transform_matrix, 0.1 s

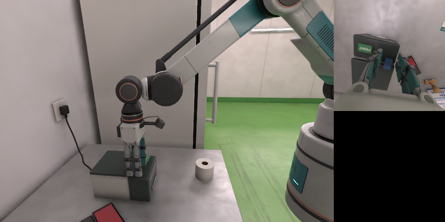R 708 273 130, 0 0 -100, -15 99 0, 46. Camera 471 718 479, 27 -91 -32, -96 -28 -2
matrix: -0.988 -0.152 -0.005 0.708 -0.152 0.988 -0.002 0.273 0.005 -0.001 -1.000 0.130; gripper: 0.046

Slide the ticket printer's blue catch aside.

matrix: -0.988 -0.152 -0.004 0.708 -0.152 0.988 -0.001 0.273 0.005 0.000 -1.000 0.123
